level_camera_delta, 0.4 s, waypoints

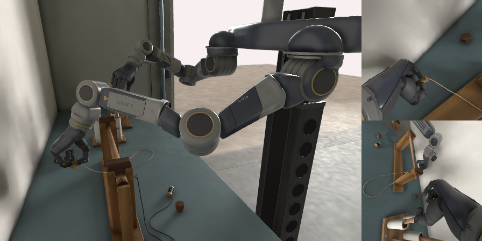R -240 225 947, -31 95 -7, -21 -14 -97, 22, tips 17 21 106, 17 73 108, 6 43 74, -10 40 66, -21 39 60. L -310 358 613, 15 99 4, 97 -16 19, 1, tips 18 -34 106, 19 -57 108, 7 -44 64, -10 -41 57, -21 -41 52. Base. Camera 449, 0 33 94, 100 0 0

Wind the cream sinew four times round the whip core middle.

R500500500500500500501t500499499i500500500m500501499r500500500l500500500 L508400504498498512499t501493496i502510494m500499499r499499499l500499499 B500500500
